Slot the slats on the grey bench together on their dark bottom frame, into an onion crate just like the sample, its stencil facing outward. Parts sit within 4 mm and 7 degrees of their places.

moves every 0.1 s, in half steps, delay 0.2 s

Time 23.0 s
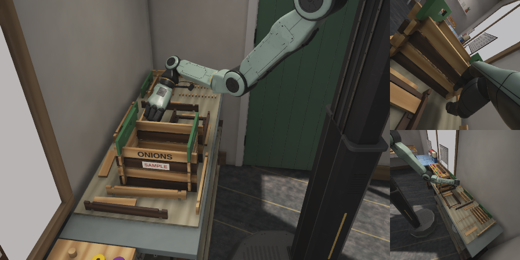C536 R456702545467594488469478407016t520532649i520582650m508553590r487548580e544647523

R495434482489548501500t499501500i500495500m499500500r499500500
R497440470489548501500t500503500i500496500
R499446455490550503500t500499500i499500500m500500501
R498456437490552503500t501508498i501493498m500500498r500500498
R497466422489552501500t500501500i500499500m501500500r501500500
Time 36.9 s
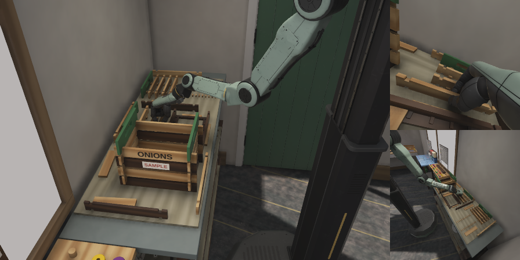C536 R457727577487598487406491533000t520544649i522569650m508552578r487545571e552652519

R500500500t500499499i500500499
Rt500499500i500501500
Rt500497500i499503500
Ri500503500
R500498500
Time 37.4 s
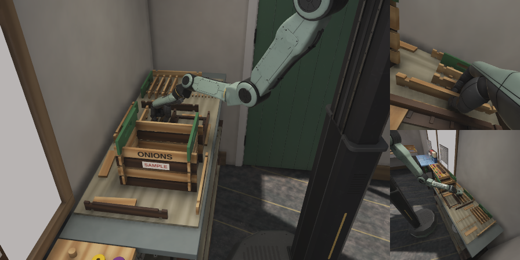C536 R457727577487598487406492533001t519542649i522571650m508552578r487545571e552652519

Rt500498500i499501500m500499503r500501504
R499496498t500498500m500498505r500501505
R499478498m500500508r500501505
R500456500r500502505
R496428497498500496500m500502504
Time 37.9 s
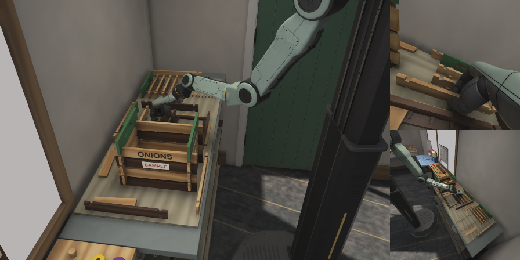C536 R456725577487598487406492533005t519538649i521574650m508551584r487546576e552652519

R494416494494502494500m500500503
R494444494i500501501m500501503r500501501
hold
hold
hold
